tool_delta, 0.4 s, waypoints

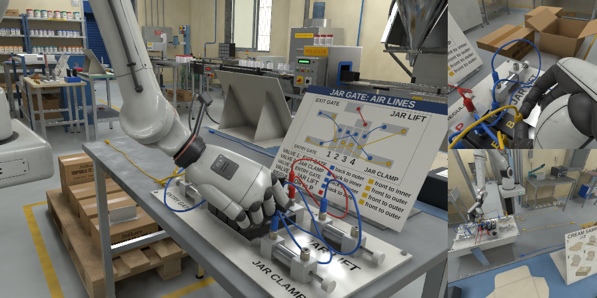R 88 324 640, 38 80 47, 77 1 -63, 0, tips 24 52 156, 27 78 158, 9 63 88, -14 61 79, -31 60 72. Base. Camera 390, 1 29 96, 100 -2 0

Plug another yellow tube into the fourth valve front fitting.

R502500497500501500500t503526486i504476484m500500500r500500500l501500500 B500500500
